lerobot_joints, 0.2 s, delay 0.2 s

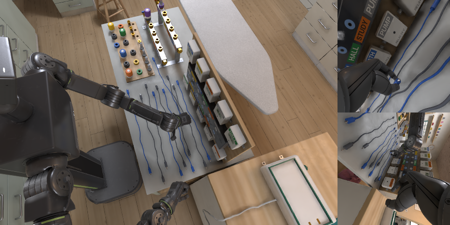R joints 17 92 -50 122 9 -9 7, 462 -347 174, 70 -25 -67, 34 94 0, 12, tips 13 22 104, 13 57 105, 6 37 63, -8 34 55, -18 33 50. L joints 37 -6 -49 62 -14 -75 41, 581 -9 34, 1 30 -95, -100 4 0, 1, tips 10 -31 104, 15 -49 106, 6 -38 52, -9 -36 47, -18 -35 43. Torso joints 846. Base. Camera 381 -347 1046, 13 38 -92, 95 -31 0
{"right_j1.pos": 17.4, "right_j2.pos": 92.1, "right_j3.pos": -50.4, "right_j4.pos": 122.2, "right_j5.pos": 9.5, "right_j6.pos": -9.1, "right_j7.pos": 6.8, "right_grip.pos": 15, "right_thumb_x.pos": 12.7, "right_thumb_y.pos": 22.0, "right_thumb_z.pos": 104.2, "right_index_x.pos": 13.0, "right_index_y.pos": 56.6, "right_index_z.pos": 104.9, "right_middle_x.pos": 5.6, "right_middle_y.pos": 36.6, "right_middle_z.pos": 62.5, "right_ring_x.pos": -8.2, "right_ring_y.pos": 33.6, "right_ring_z.pos": 55.2, "right_little_x.pos": -18.3, "right_little_y.pos": 32.8, "right_little_z.pos": 50.0, "left_j1.pos": 37.0, "left_j2.pos": -6.3, "left_j3.pos": -48.8, "left_j4.pos": 61.6, "left_j5.pos": -13.9, "left_j6.pos": -75.2, "left_j7.pos": 41.4, "left_grip.pos": 1, "left_thumb_x.pos": 10.2, "left_thumb_y.pos": -30.6, "left_thumb_z.pos": 104.1, "left_index_x.pos": 15.5, "left_index_y.pos": -49.2, "left_index_z.pos": 105.6, "left_middle_x.pos": 5.5, "left_middle_y.pos": -38.3, "left_middle_z.pos": 52.4, "left_ring_x.pos": -8.8, "left_ring_y.pos": -35.9, "left_ring_z.pos": 47.0, "left_little_x.pos": -18.4, "left_little_y.pos": -35.3, "left_little_z.pos": 42.7, "t1.pos": 845.5, "forward.pos": 0.0, "left.pos": 0.0, "turn_left.pos": 0.0}

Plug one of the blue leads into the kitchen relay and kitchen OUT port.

{"right_j1.pos": 17.5, "right_j2.pos": 92.2, "right_j3.pos": -50.4, "right_j4.pos": 122.3, "right_j5.pos": 9.6, "right_j6.pos": -9.2, "right_j7.pos": 6.7, "right_grip.pos": 15, "right_thumb_x.pos": 12.8, "right_thumb_y.pos": 21.9, "right_thumb_z.pos": 104.2, "right_index_x.pos": 13.0, "right_index_y.pos": 56.8, "right_index_z.pos": 104.9, "right_middle_x.pos": 5.6, "right_middle_y.pos": 36.7, "right_middle_z.pos": 62.5, "right_ring_x.pos": -8.3, "right_ring_y.pos": 33.6, "right_ring_z.pos": 55.2, "right_little_x.pos": -18.2, "right_little_y.pos": 32.8, "right_little_z.pos": 49.8, "left_j1.pos": 45.5, "left_j2.pos": -14.6, "left_j3.pos": -58.8, "left_j4.pos": 41.5, "left_j5.pos": -8.1, "left_j6.pos": -68.0, "left_j7.pos": 51.3, "left_grip.pos": 0, "left_thumb_x.pos": 17.3, "left_thumb_y.pos": -51.3, "left_thumb_z.pos": 95.8, "left_index_x.pos": 16.9, "left_index_y.pos": -27.9, "left_index_z.pos": 95.7, "left_middle_x.pos": 5.5, "left_middle_y.pos": -37.6, "left_middle_z.pos": 53.1, "left_ring_x.pos": -8.5, "left_ring_y.pos": -35.6, "left_ring_z.pos": 47.1, "left_little_x.pos": -18.0, "left_little_y.pos": -35.0, "left_little_z.pos": 42.2, "t1.pos": 845.4, "forward.pos": 0.0, "left.pos": 0.0, "turn_left.pos": 0.0}
